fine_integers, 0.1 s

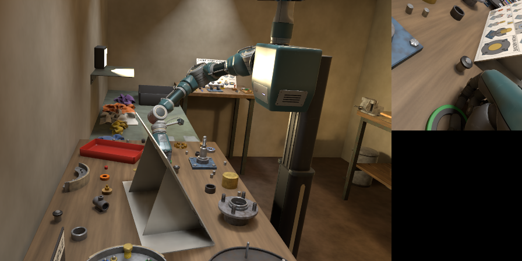R 414 -157 -4, 0 1 -100, -16 99 1, 2, tips 18 34 106, 19 57 107, 6 43 68, -10 40 60, -21 40 55. Base. Camera 566 1112 555, -20 -93 -29, -98 18 8
41440,-15719,-444,-2570,31310,89,166,1805,3374,10629,1851,5732,10731,629,4349,6810,-972,4015,6027,-2121,3973,5466,0,0,0

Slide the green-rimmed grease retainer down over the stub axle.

41467,-15765,195,-2572,31311,71,0,1869,3985,10395,1948,5190,10484,628,4347,6601,-980,4027,5900,-2089,3991,5394,-6,-14,1
